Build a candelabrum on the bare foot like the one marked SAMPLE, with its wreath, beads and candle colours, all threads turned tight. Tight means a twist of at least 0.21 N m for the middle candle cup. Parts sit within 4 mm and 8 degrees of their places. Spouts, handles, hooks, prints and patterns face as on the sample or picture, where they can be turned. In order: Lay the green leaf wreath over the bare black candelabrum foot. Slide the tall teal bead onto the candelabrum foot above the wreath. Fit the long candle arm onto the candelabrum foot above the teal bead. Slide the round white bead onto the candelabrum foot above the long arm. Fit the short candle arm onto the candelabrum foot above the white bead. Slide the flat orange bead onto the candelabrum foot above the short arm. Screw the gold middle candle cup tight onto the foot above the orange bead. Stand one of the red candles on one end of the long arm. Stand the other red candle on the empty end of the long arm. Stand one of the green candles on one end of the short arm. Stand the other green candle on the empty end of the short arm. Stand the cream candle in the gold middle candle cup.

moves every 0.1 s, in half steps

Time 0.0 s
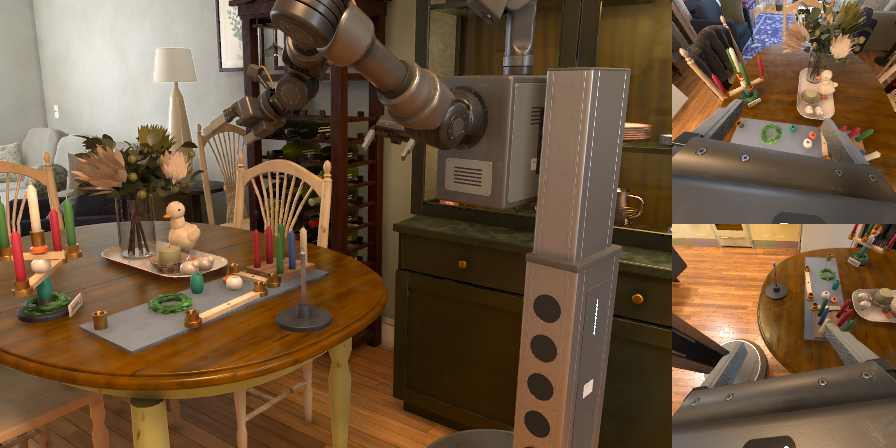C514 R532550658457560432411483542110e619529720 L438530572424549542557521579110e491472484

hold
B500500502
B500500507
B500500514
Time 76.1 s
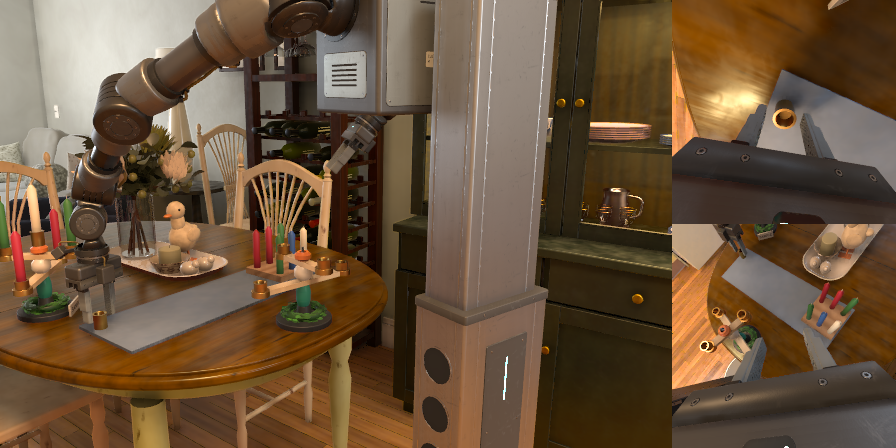C514 R496554610437577488482500598053e594502650 L369627544500600500547500588048e404512515

L500530500
hold
hold
hold
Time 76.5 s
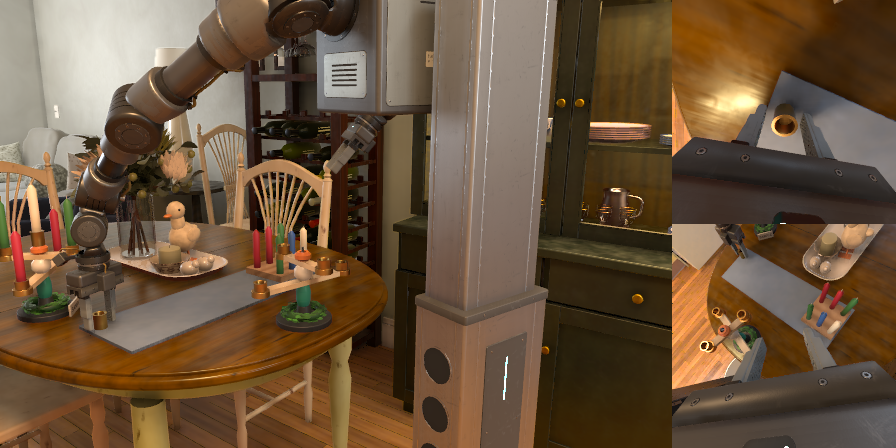C514 R496554610437577488482500598053e594502650 L369630544500600500547500588048e408517518

hold
L501498502500500500469
hold
L500500500
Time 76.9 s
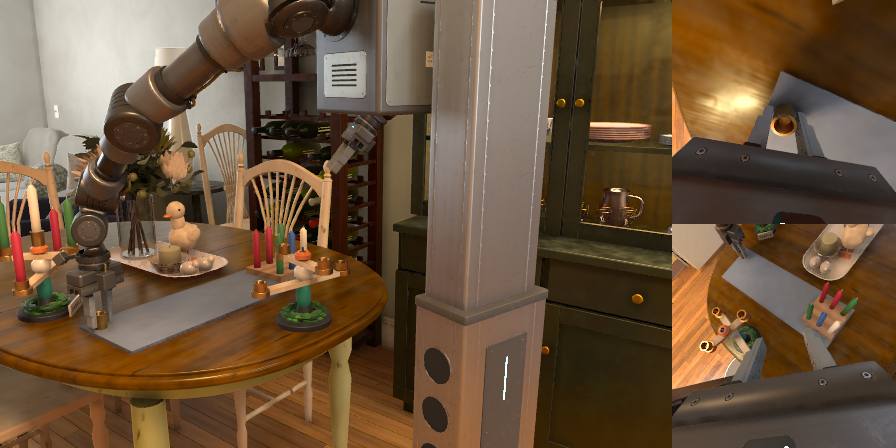C514 R496554611437577488482500598053e594502650 L369630544500600500547500588030e408517518

hold
hold
hold
L502490499
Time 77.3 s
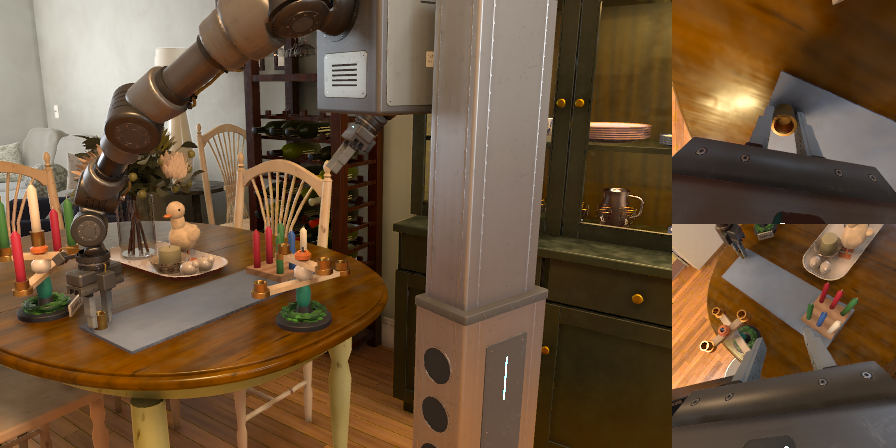C514 R496554610437577488482500598053e594502650 L369629544500600500547500588029e408517518

L504470500500498500500
L524450503500490500500
L557440506500480500500
L589440510500470500500e455442440
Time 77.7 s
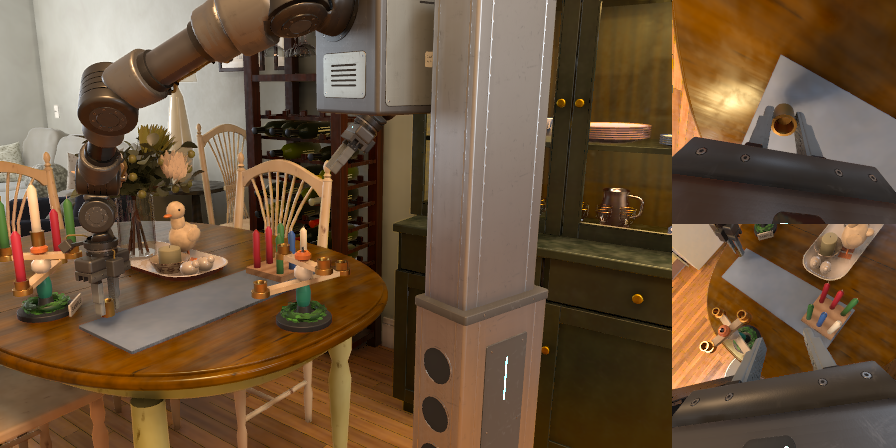C514 R496554610437577488482500598053e594502650 L376621545499600500539500592029e400508509

L604446513500464500500
L612454516499460498500
L614458515499460498500
L614460515501460497500
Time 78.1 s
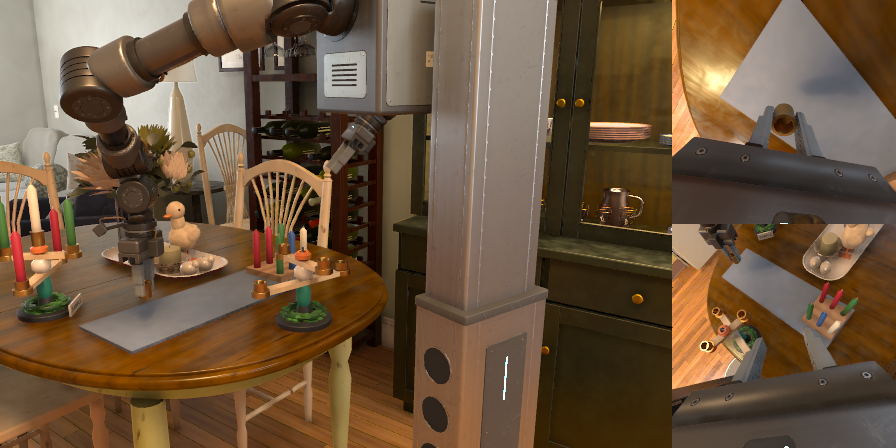C514 R496554611437577488482500598053e594502650 L397612547499600500514500599029e396502502

L616460514502460499500
L613460513500460500500
L616458514499460498500e506504524
L614458515499460498500e508504537
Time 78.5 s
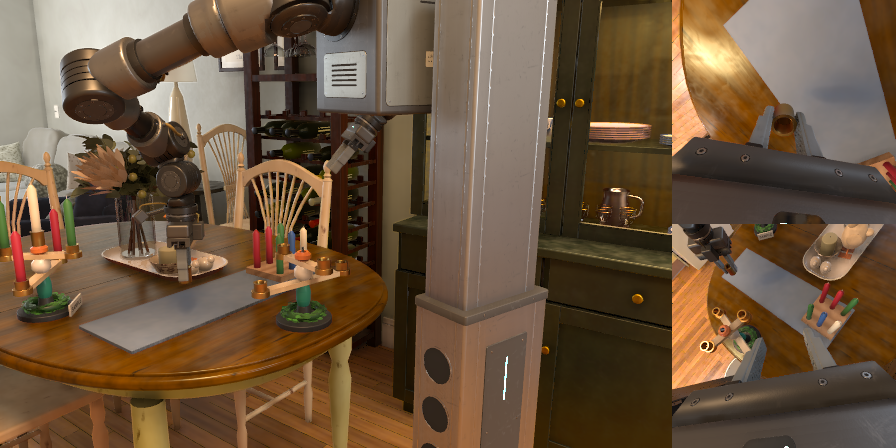C514 R496554610437577488482500598053e594502650 L419604550499600500487500599029e396502502

L612460516499460498500e512506545
L611460514499458498500e517510554
L611460514500458500500e521502570
L613458513500458500500e525484595
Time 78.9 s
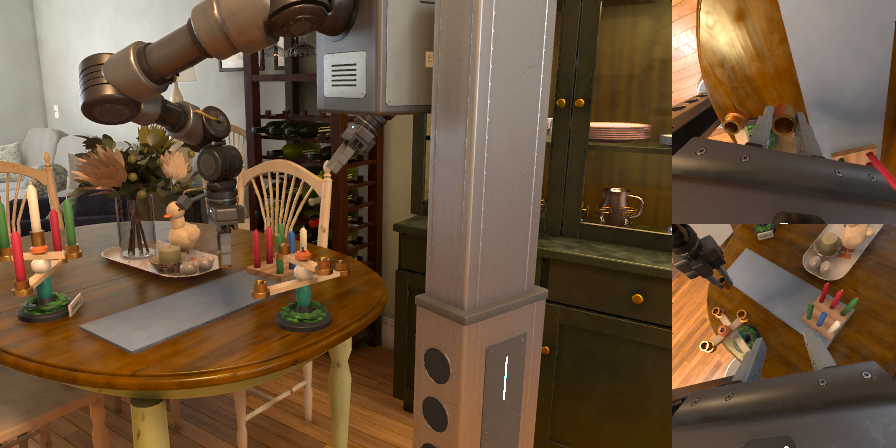C514 R496554610437577488482500598053e594502650 L441596553499600500461499592029e399504513

L614458515500460500500e532464617
L614458515499460498500e544448632
L613458513499458498500e561450633
L610460512497458499500e573452631
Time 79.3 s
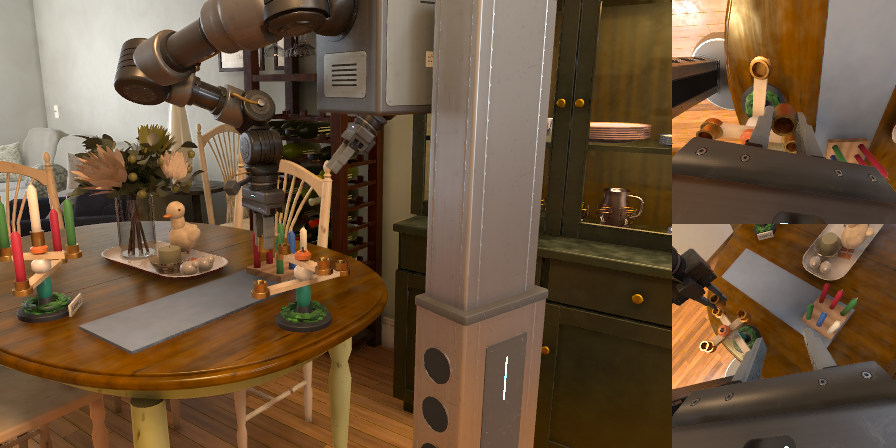C514 R496554611437577488482500598053e594502650 L462588555500600501438499578029e407496536

L610460512499460498500e586460622
L596468511500464500500e587464606
L576482508500472500500e575476578
L546498505500482500500e548490545
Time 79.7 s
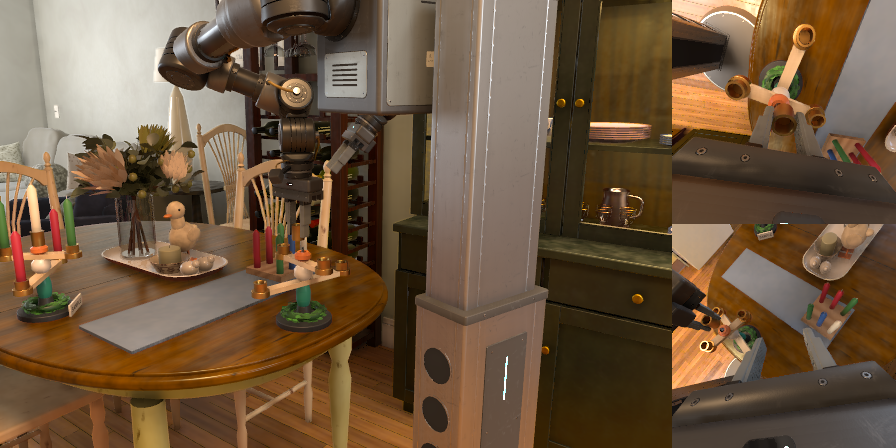C514 R496554611437576488482500598053e594502650 L480583557499600500423499563029e423489557

L522508502
L504508500
hold
hold
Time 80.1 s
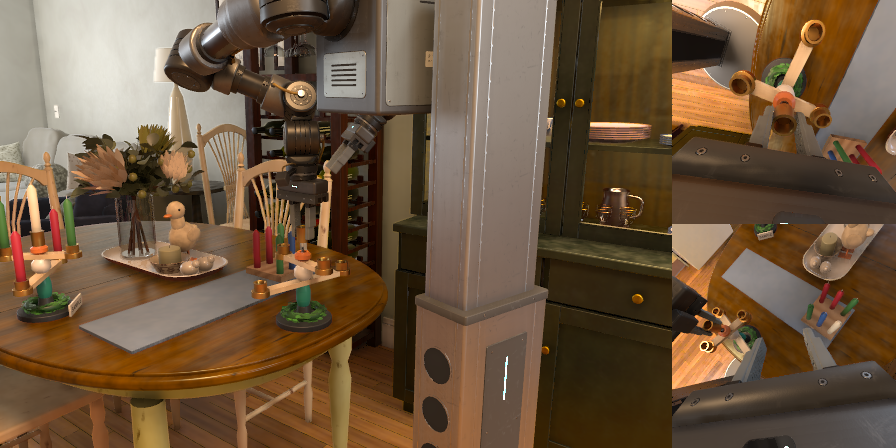C514 R496554610437577488482500598053e594502650 L481584557500600501421499562029e426490559

hold
hold
L499508498
L497516499499500498500
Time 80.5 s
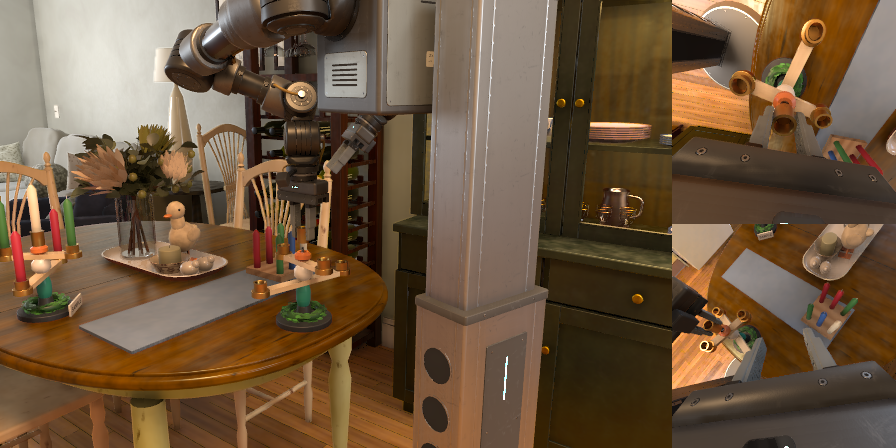C514 R496554611437577488482500598053e594502650 L481585557500600500421499562029e426490559

L497520499
L498516501
L500514500
L500512500
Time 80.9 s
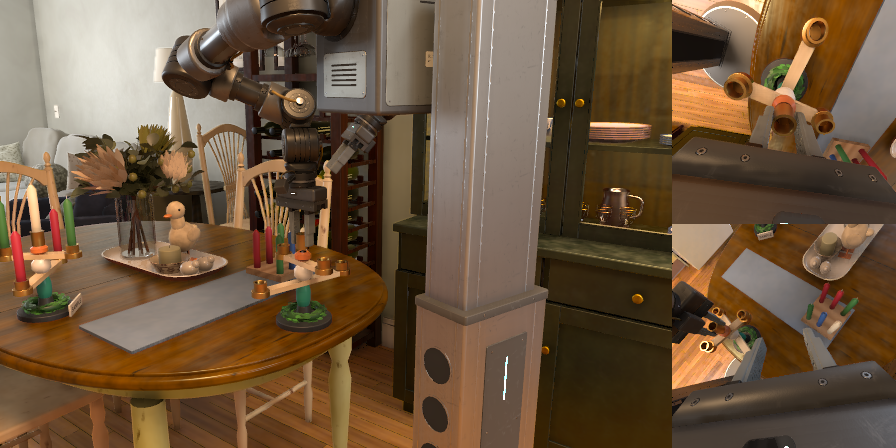C514 R496554610437577488482500598053e594502650 L481588557500600500421500562029e425493557

L500508500
hold
L500500500
hold
hold
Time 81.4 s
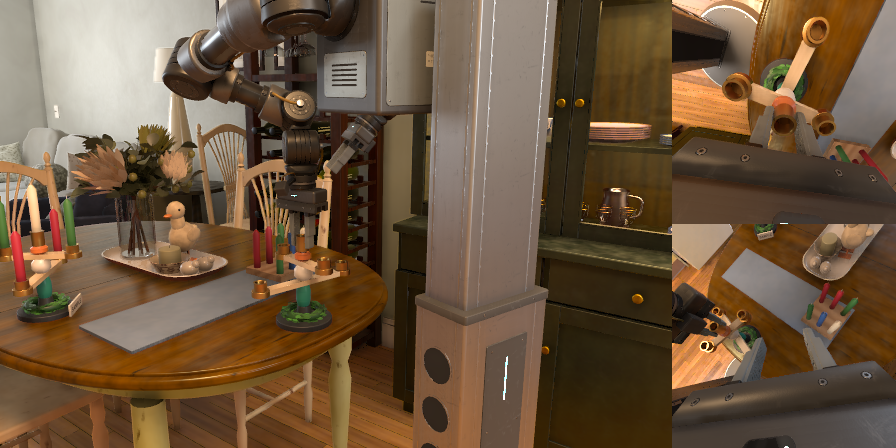C514 R496554610437577488482500598053e594502650 L481589557500600500421500562029e426494557

L500500500500544500500
L500500500500588500500
L500500500500614500500e504488507
L500500500500616500500
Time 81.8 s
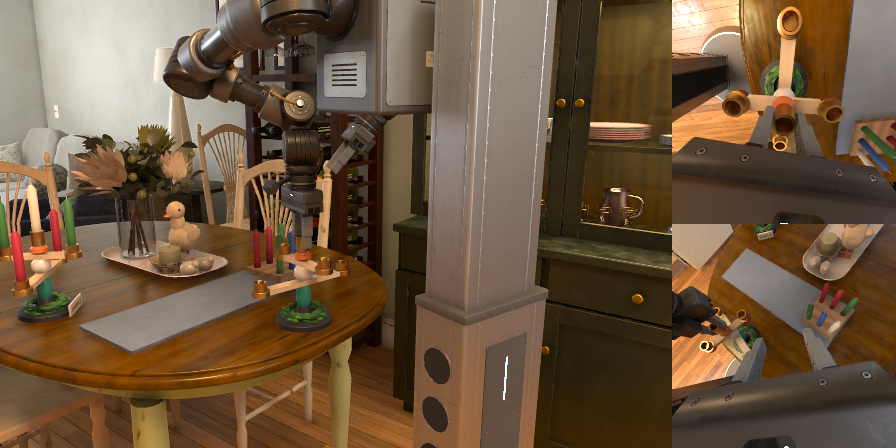C514 R496554610437577488482500598053e594502650 L481589557500600500456500590029e426493558

L500500500500618500500
L501500502500618500500e505488509
L501500502500620500500
L501500502502618499500e507484510
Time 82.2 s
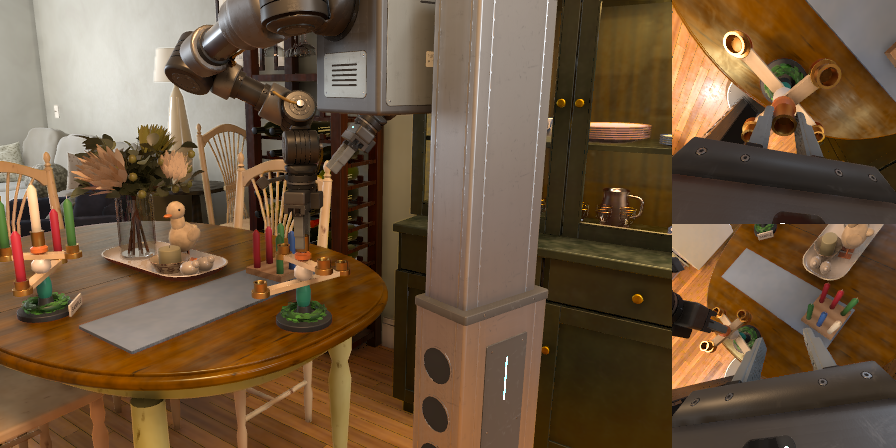C514 R496554610437577488482500598053e594502650 L481589557500600500532500595029e427491559

L501500502502618499500
L501500502500618500500
L501500502502620499500
L501500502502620499500
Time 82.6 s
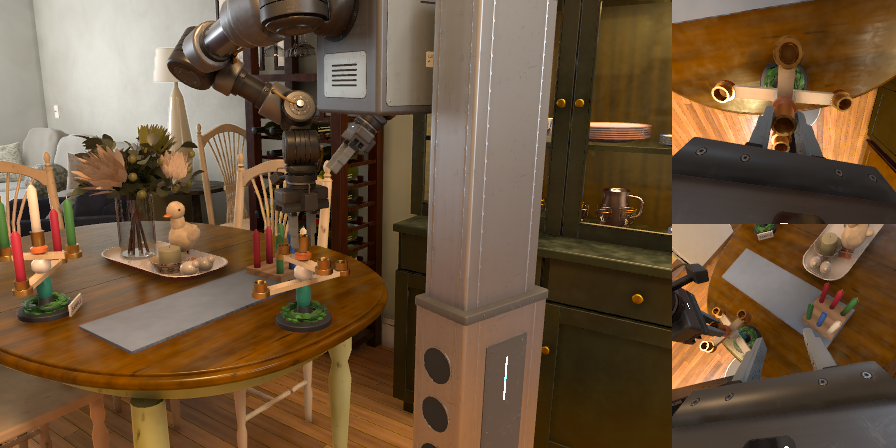C514 R496554610437577488482500598053e594502650 L481589557500600500590500544029e428488561

L501500502502618499500e498504496
L501500502502618499500
L503500501502618499500
L503500501502618499500
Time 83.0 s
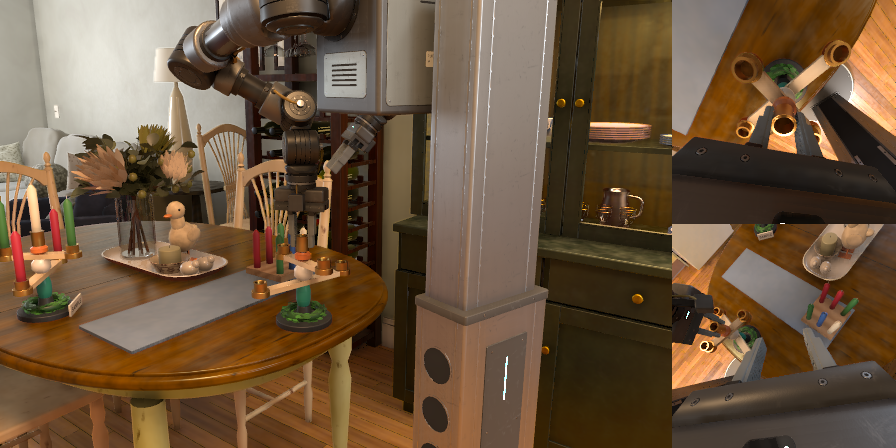C514 R496554610437577488482500598053e594502650 L481589557500600500594500467029e428488561

L503500501500618500500
L502500499500618500500e496512493
L502500499500618500500
L502500499500618500500
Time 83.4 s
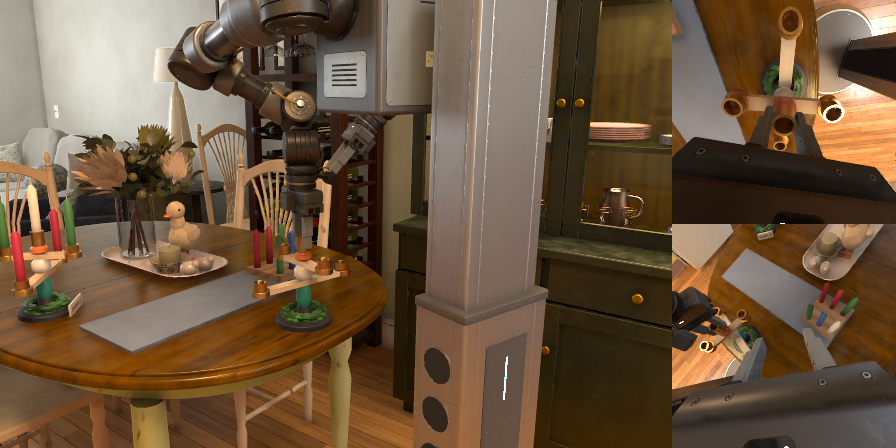C514 R496554611437577488482500598053e594502650 L481589557500600500544500410029e428489560

L502500499500620500500
L502500499500620500500
L502500499500620500500e495510494
L502500499502618499500
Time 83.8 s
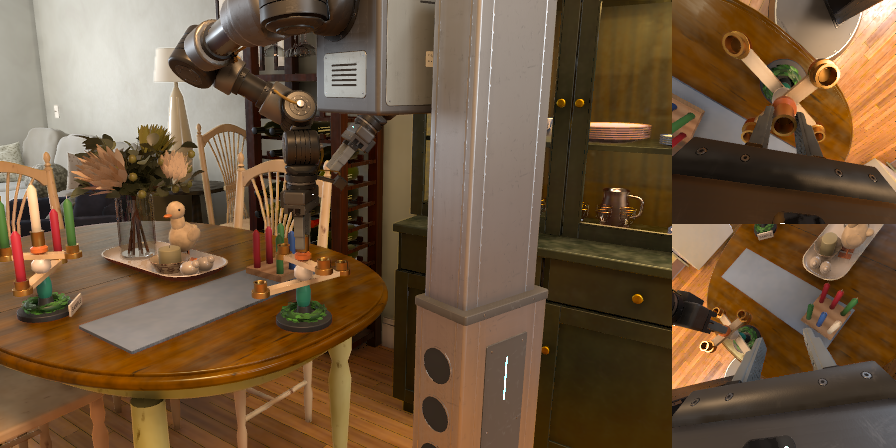C514 R496554611437577488482500598053e594502650 L481589557500600500466500406029e428488561

L502500499502618499500
L500500500502610499500
L500500500502574499500
L500500500500534500500
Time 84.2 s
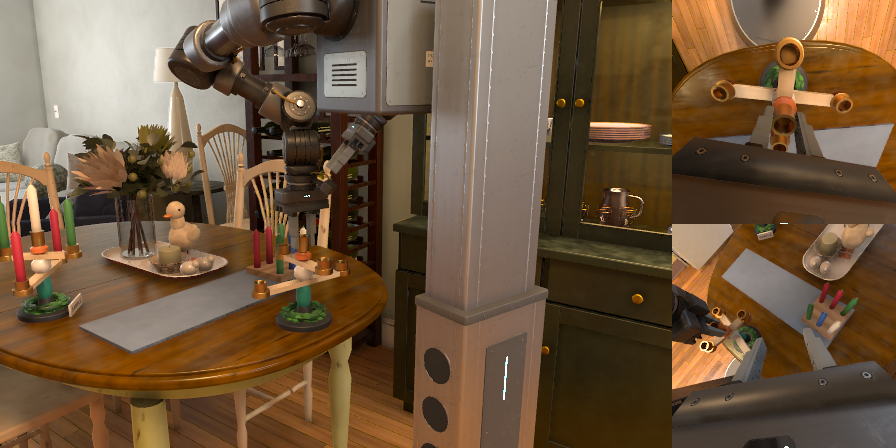C514 R496554610437577488482500598053e594502650 L481589557500600500414500449029e428488561

hold
hold
hold
L502502499500500500510
L502502499500500500508
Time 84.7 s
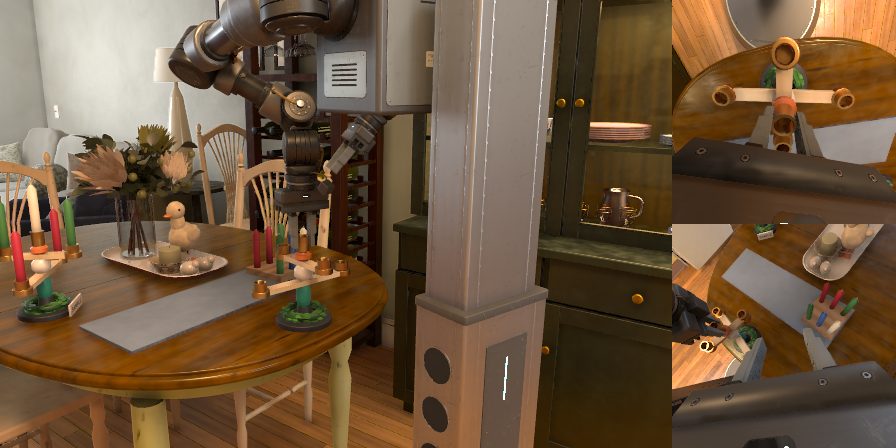C514 R496554610437577488482500598053e594502650 L481589557500600500412500452029e428488561

hold
L500502500
L500500500500474500500
L500498500500430500500
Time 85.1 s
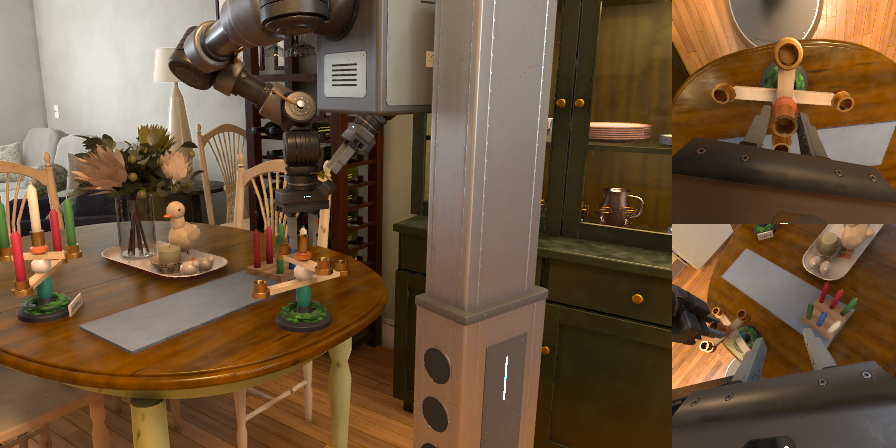C514 R496554611437577488482500598053e594502650 L481590557500600500418500443037e428488561

L499500498500394500500e495508494
L500500500500378500500
L500500500500376500500
L500500500500378500500
